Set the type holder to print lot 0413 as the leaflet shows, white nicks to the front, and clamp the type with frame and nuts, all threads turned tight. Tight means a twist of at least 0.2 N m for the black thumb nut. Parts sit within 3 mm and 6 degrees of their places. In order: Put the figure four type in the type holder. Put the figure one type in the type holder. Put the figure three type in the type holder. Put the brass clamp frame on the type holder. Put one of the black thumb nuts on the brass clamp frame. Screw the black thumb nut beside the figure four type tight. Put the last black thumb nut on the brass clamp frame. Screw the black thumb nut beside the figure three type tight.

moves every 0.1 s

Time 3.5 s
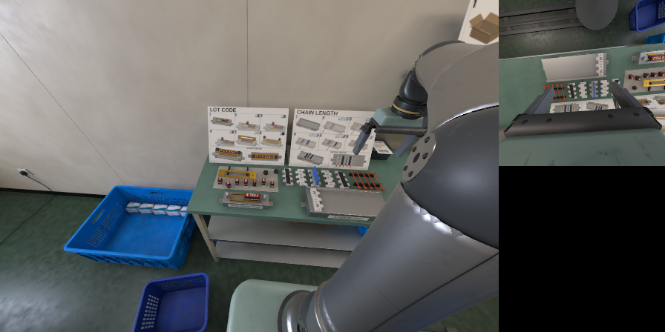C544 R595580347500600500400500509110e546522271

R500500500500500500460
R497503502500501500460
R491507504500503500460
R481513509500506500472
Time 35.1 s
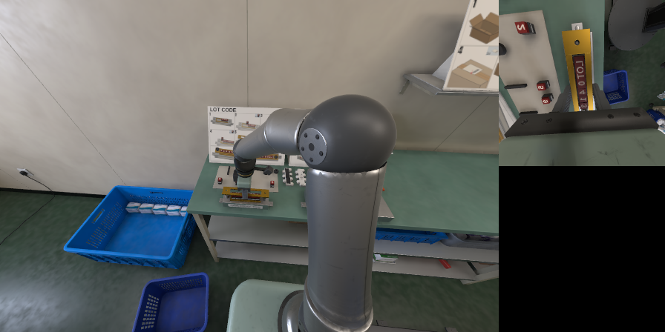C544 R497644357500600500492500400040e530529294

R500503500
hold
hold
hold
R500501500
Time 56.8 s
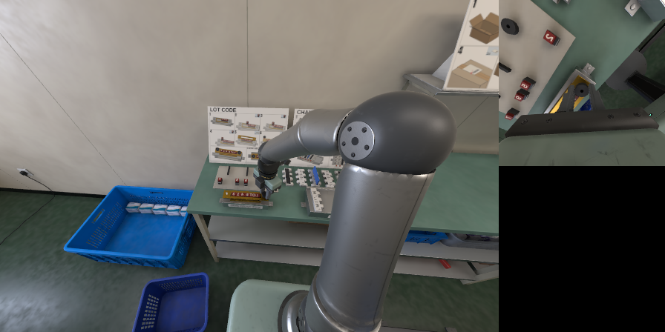C544 R518646356500600500551500414026e541527292

R500500500500559500500
R500500500500559500500
R500500500500559500500
R500500500500559500500e488499497
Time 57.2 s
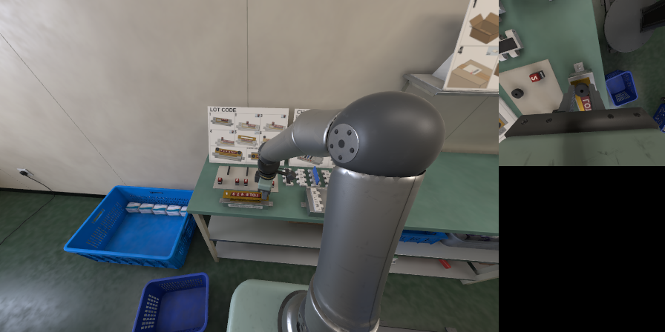C544 R518646356500600500465500406026e537527291

R500500500500559500500
R500500500500559500500
R500500501500559500500
R500500501500559500500
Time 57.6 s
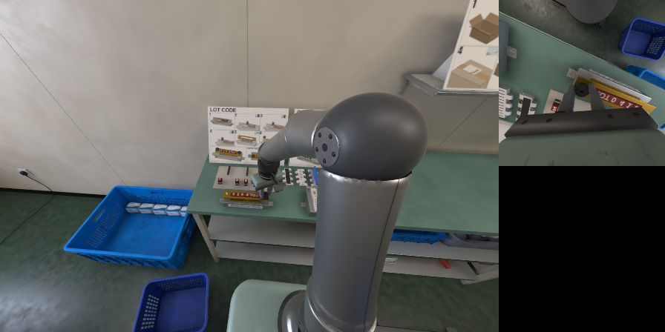C544 R518646356500600500405500470026e533527290

R500500501500559500500
R500500501500558500500
R500500501500559500500
R500500501500559500500
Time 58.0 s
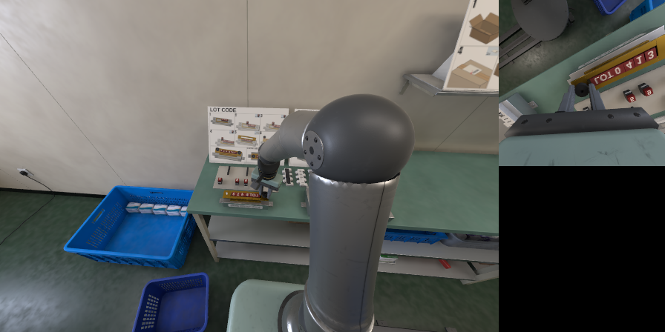C544 R518646356500600500417500555026e530527289

R500500501500559500500
R500500501500559500500
R501500501500559500500
R501500500500559499500
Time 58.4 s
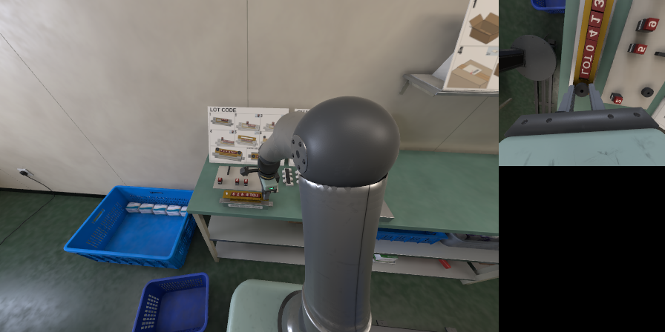C544 R518646356499600500492500600026e526527288

R501500500500559499500
R501500500500556500500
R501500500500552500500
R500500500500539500500
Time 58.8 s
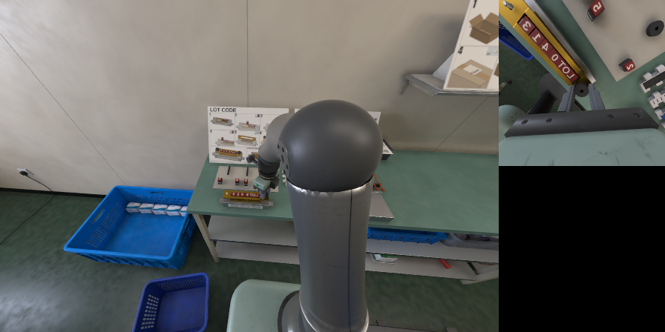C544 R518646356499600500566500575026e522528287

R500500500500518499500
hold
R501500500500500500500
hold
hold
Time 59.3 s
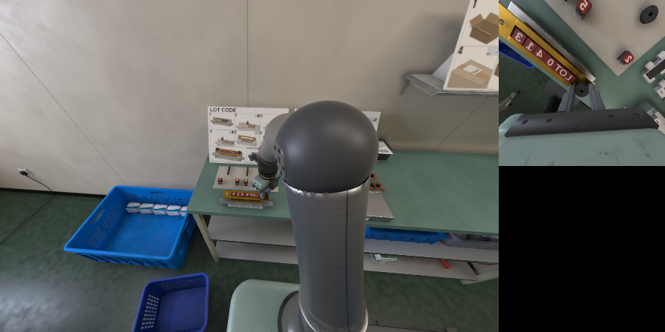C544 R518646356500600500573500569026e521528287

R500500500500500500510
hold
R500500500
hold
R500500500500489500500
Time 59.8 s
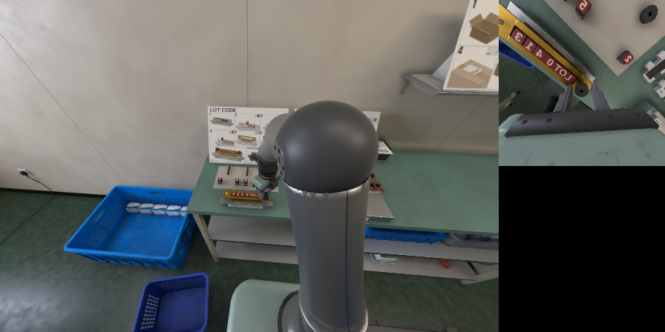C544 R518646356500600500573500568036e521528287

R500500500500469500500
R500500500500453500500
R500500500500445500500
R500500500500442500500
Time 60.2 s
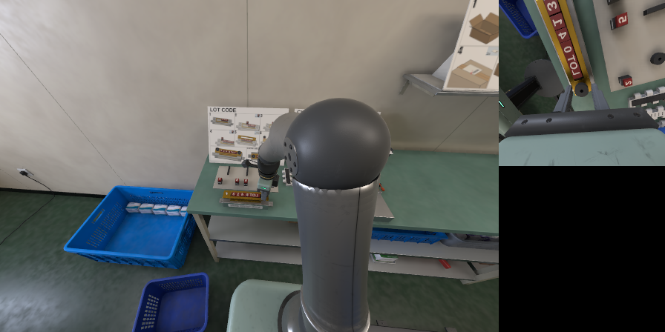C544 R518646356500600500518500598036e524528288

R500500500500441500500
R500500500500442500500
R500500500500442500500
R500500500500441500500
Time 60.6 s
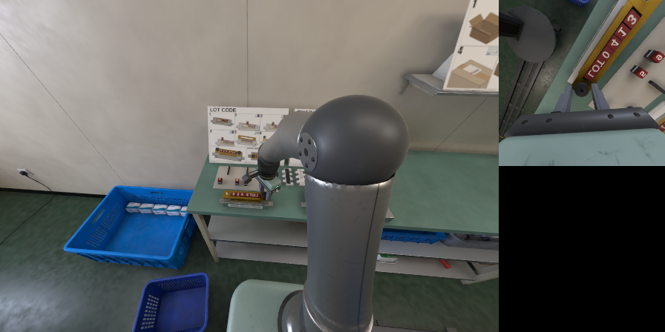C544 R518646356500600500435500576036e529527289

R500500500500441500500
R500500500500441500500
R500500500500441500500
R500500500500441500500
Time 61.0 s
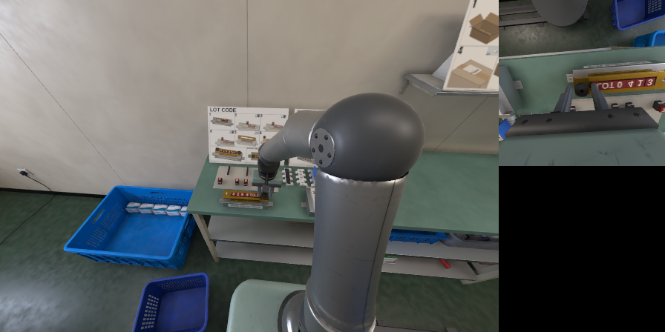C544 R518646356500600500400500496036e533527290

R500500500500441500500
R500500500500441500500
R500500500500442499500e504500501
R500500500500442499500
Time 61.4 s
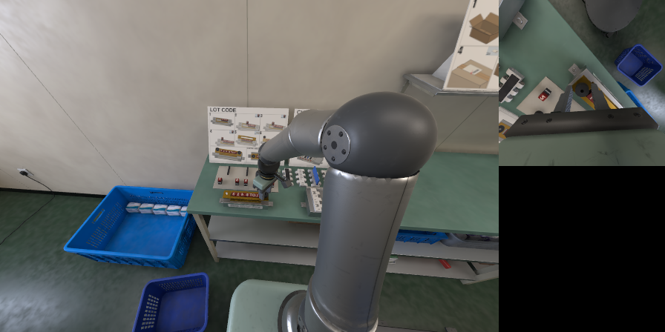C544 R518646356500600500441500419036e535527290

R500500500500441500500
R501500500500441500500
R500500500500441500500
R499500500500441500500
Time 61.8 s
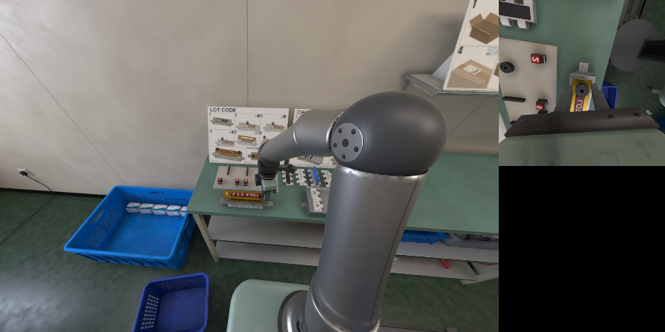C544 R518646356500600500527500404036e539527291

R500500500500441500500
R500500500500444500500
R500500500500448500500
R500500500500461500500
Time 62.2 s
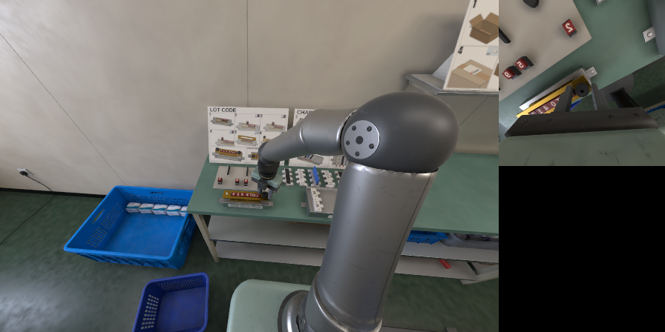C544 R518646356500600500590500457036e543528292

R500500500500482500500
R500500500
hold
hold
R500500500500500500464
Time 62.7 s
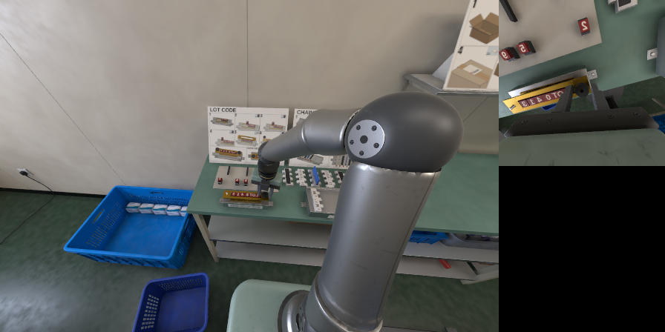C544 R518646356500600500596500472036e544528293

hold
hold
hold
R500500500500512500500
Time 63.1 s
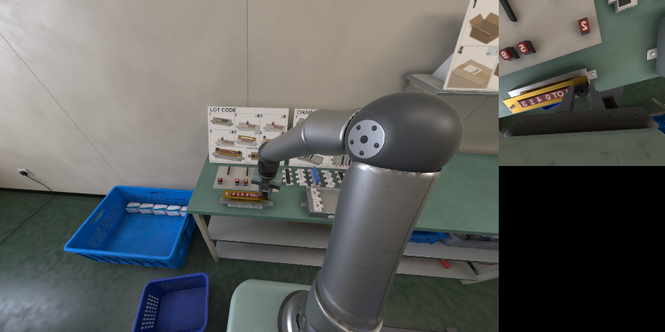C544 R518646356500600500596500472026e544528293

R500500500500531500500
R500500500500546500500
R500500500500555500500
R500500500500558500500
